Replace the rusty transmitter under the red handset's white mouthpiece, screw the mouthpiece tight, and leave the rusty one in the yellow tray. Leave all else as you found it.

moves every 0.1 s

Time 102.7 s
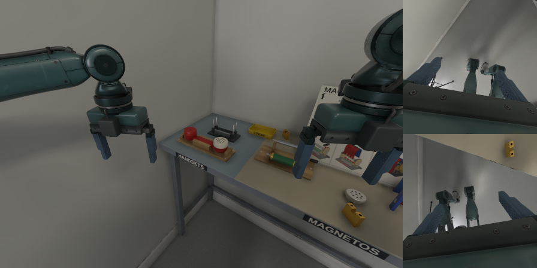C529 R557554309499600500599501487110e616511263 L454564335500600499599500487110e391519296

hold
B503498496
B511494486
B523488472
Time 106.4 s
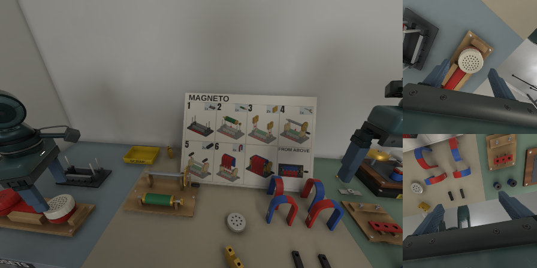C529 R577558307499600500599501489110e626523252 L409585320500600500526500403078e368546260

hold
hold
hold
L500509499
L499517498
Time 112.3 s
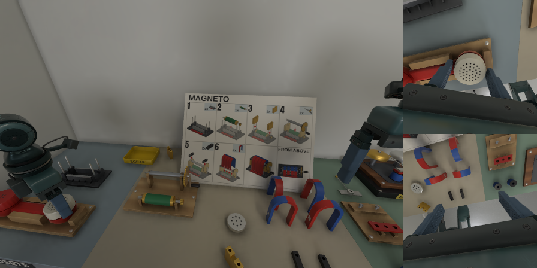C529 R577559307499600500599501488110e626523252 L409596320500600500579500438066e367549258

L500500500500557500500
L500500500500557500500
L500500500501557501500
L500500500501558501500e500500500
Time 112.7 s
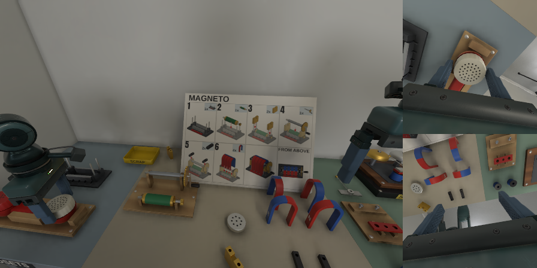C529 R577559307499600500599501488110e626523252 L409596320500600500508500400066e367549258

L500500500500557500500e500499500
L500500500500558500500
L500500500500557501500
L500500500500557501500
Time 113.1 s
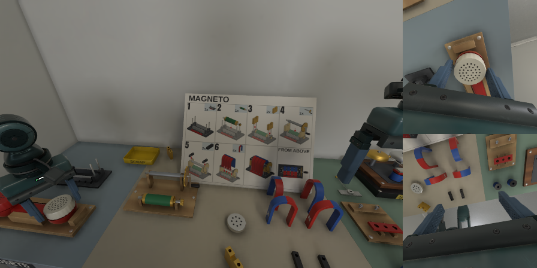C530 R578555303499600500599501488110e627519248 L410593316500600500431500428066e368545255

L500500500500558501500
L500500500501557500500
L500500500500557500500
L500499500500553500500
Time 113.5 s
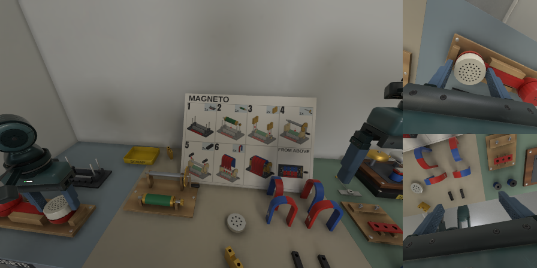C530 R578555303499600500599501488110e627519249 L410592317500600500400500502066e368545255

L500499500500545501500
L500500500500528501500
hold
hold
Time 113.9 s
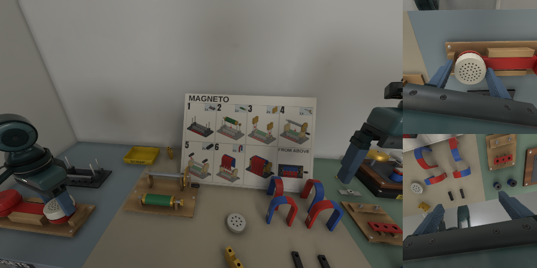C530 R578555303499600500599501488110e627519248 L410592317499600500406500535066e368545255

L500500500500500499482
hold
hold
hold
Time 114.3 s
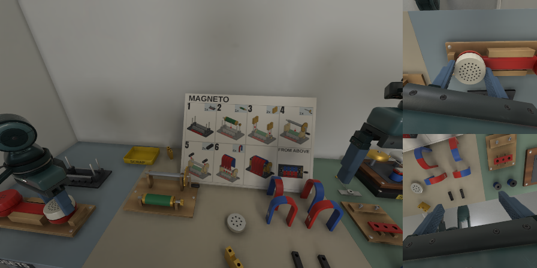C530 R578555303499600500599501488110e627519248 L410592317500600500406500535058e368545255

hold
hold
L500500500500481500500
L500501500500461500500
L500501500500450500500
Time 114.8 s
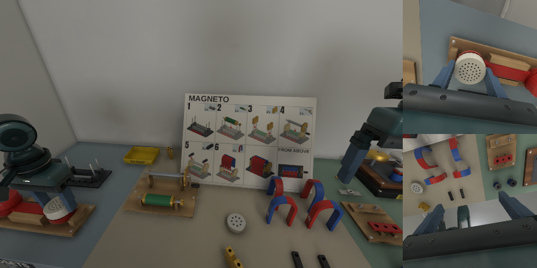C530 R578555303499600500599501488110e627519249 L410592317500600500400500500058e368545255

L500501500500445500500
L500501500500443499500
L500501500500443499500
L500501500500443499500
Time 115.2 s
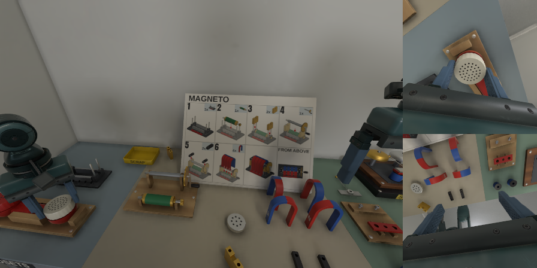C530 R578555303499600500599501488110e627519249 L410592317499600500432500427058e368545255

L500501500500442499500
L500501500500442499500
L500501500500442499500
L500501500500443499500
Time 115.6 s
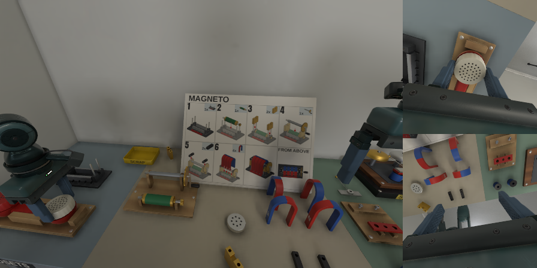C530 R578555303499600500599501488110e627519249 L410592316499600500509500400058e368545255

L500501500500443498500
L500501500500443498500
L500501501500443499500
L500501501500443499500
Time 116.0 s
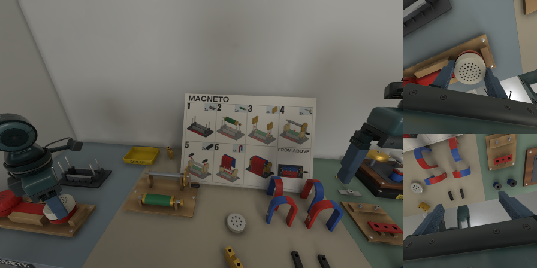C530 R578555303499600500599501488110e627519249 L410592317499600499579500439058e368545255

L500501500500443499500
L500501500501442499500
L500501500500443499500
L500501500500442499500
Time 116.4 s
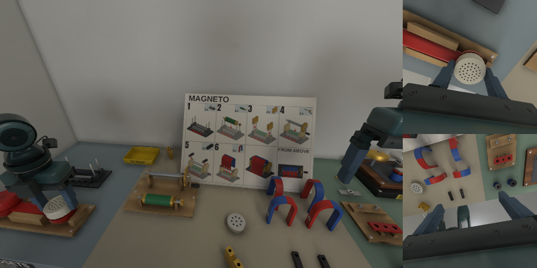C530 R578555303499600500599501488110e627519249 L410592317500600500598500518058e368545255

L500501500500443499500
L500501500500443499500
L500501500500443499500
L500501500500443499500
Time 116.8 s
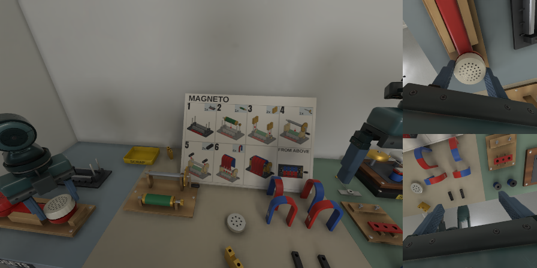C530 R578555303499600500599501488110e627519248 L410592317500600500553500585058e368545255

L500501500500442500500
L500501500500442500500
L500501500500443499500
L500501500500447500500
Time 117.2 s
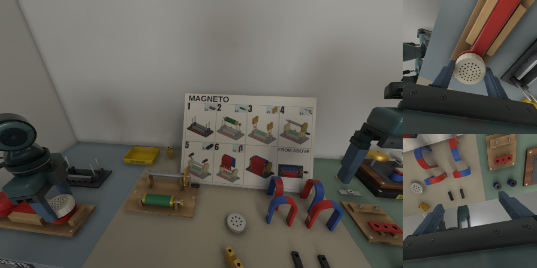C530 R578555303499600500599501488110e627519248 L410592317500600500473500596058e368546255

L500501500500454500510
L500501500500472500508
L499501500500490500500
hold
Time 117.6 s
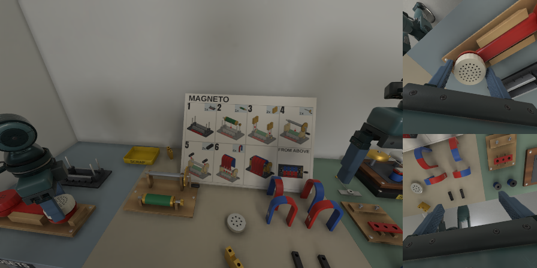C530 R578555303499600500599501488110e627519248 L410592317500600500442500582066e368546255

L500500500500503500500
L500500500500519500500
L500500500500537500500
L500500500501549501500
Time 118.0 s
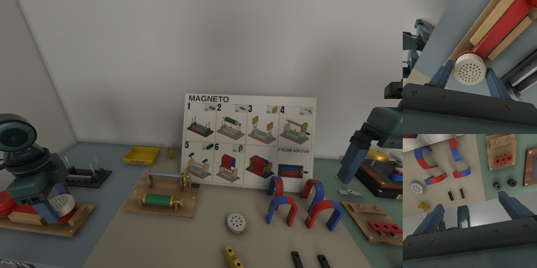C530 R578555303499600500599501488110e627519248 L410592317500600500474500597066e368546255

L500500500501554501500
L500499500500557501500
L500499500500557500500
L500500500500557500500
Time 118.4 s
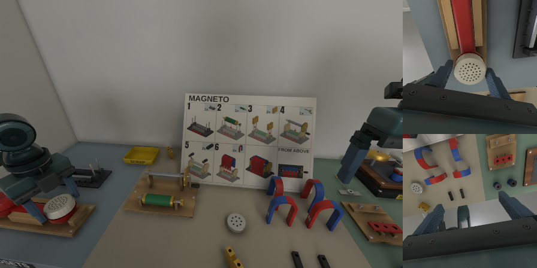C530 R578555303499600500599501488110e627519248 L410592317500600500554500584066e368546255

L500500500500558501500
L500500500500557501500
L500500500500558501500
L500500500500556501500
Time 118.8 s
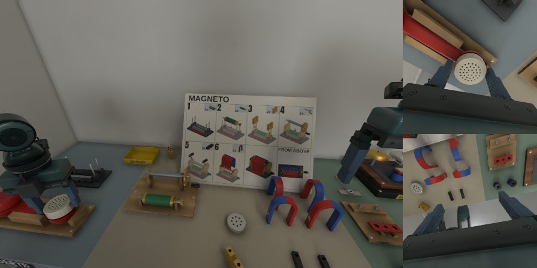C530 R578555303499600500599501488110e627519248 L410592317500600500599500517066e368546255

L500500500500558501500
L500500500500557500500
L500500500500557500500
L500500500500557501500e499498500
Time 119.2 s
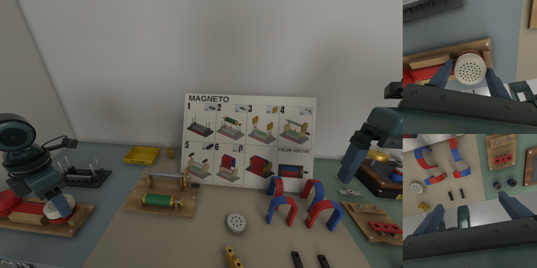C530 R578555303499600500599501488110e627519248 L410592317500600500579500438066e368546255

L500500500500558501500
L500500500500557501500
L500500500500557500500
L500500500500558500500
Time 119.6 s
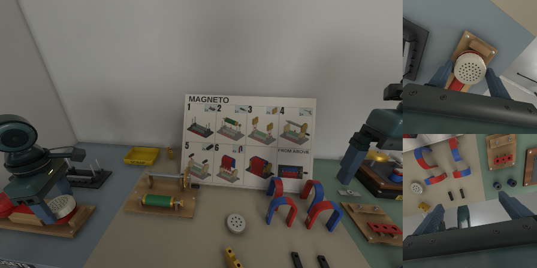C530 R578555303499600500599501488110e627519248 L410593317500600500507500400066e368546255

L500500500500558500500
L500500500501557501500
L500500500501558501500
L500500500500557501500
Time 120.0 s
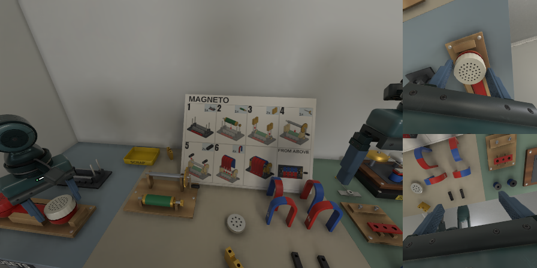C530 R578555303499600500599501488110e627519248 L410593317500600500431500428066e368546255

L500500500500557501500
L500500500500556500500
L500499499500557500500
L500499500500553500500
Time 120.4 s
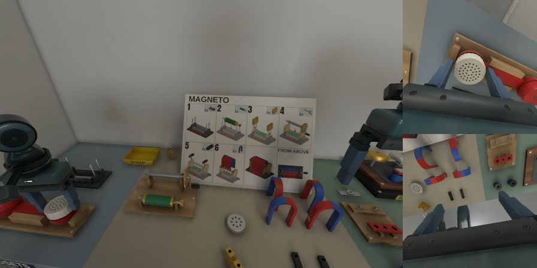C530 R578555303499600500599501488110e627519248 L410592316500600500400500501066e368546255

L500500500500546501500
L500501500500528500500
L500500500500511500500
hold
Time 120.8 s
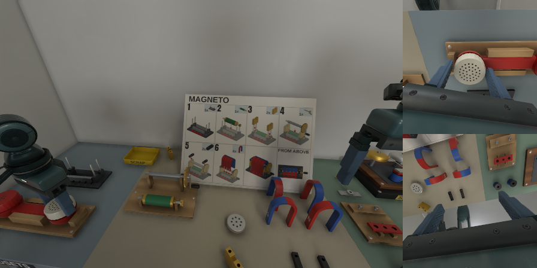C530 R578555303499600500599501488110e627519248 L410593317500600500406500535066e368546255

L500500500500500500482
hold
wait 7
L500501499
hold
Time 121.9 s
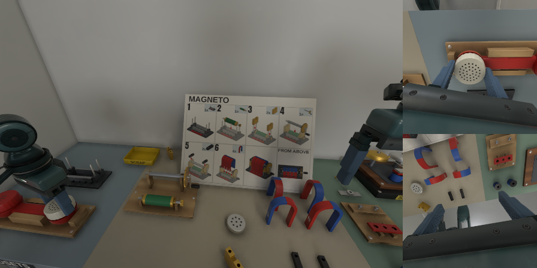C530 R578555303499600500599501488110e627519248 L410593316500600500406500535058e368546255

hold
hold
L499501499500481500500
L499501499500461500500
L500501500500450500500
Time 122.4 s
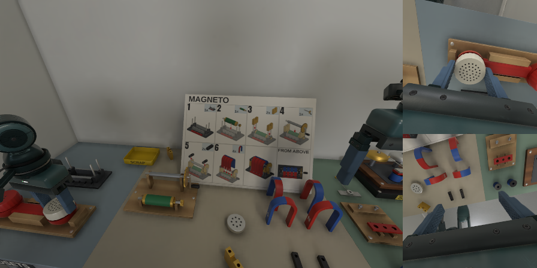C530 R578555303499600500599501488110e627519248 L410592316500600500400500509058e368546254

L500501500500446499500
L500501500500443499500
L500501500500442499500
L500501500500442499500
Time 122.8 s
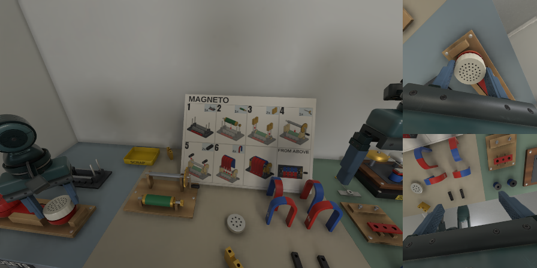C530 R578555303499600500599501488110e627519248 L410592316499600500425499434058e368546255

L500501500500443499500
L500501500500443499500
L500501500500443499500
L500501500500443498500
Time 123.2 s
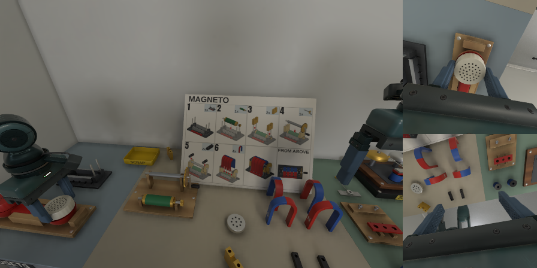C530 R578555303499600500599501488110e627519248 L410592316499600500499500400058e368546255

L500501500500443498500
L500501500500442499500
L500501500500442499500
L500501500500442499500
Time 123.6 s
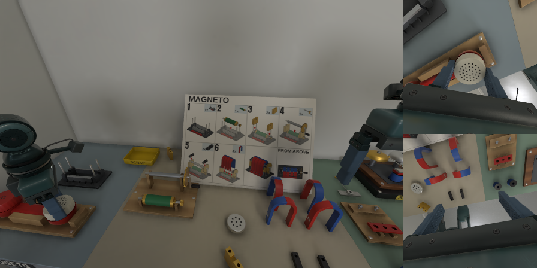C530 R578555303499600500599501488110e627519248 L410592316500600500573500432058e368546254

L500501500500443499500
L500501500500443499500
L500501500500442499500
L500501500500443499500
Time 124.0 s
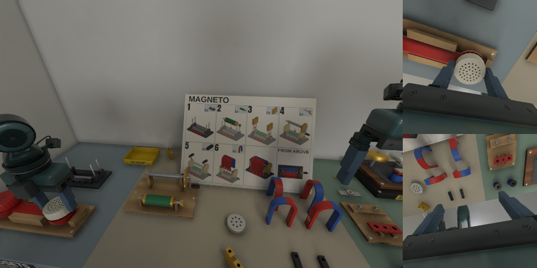C530 R578555303499600500599501488110e627519248 L410592316500600500600500508058e368546254

L500501500500442499500
L500501500500442499500
L500501500500442499500
L500501500500443499500
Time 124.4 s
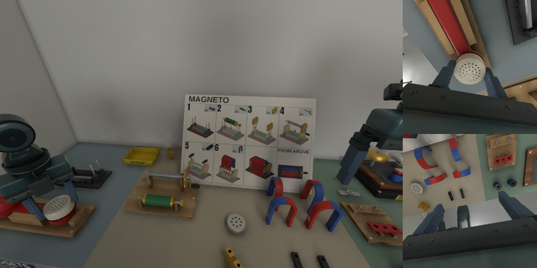C530 R578555303499600500599501488110e627519248 L410592316500600500561500579058e368546254

L500501500500442499500
L500501500500442499500
L500501500500444499500
L500501500500447500500
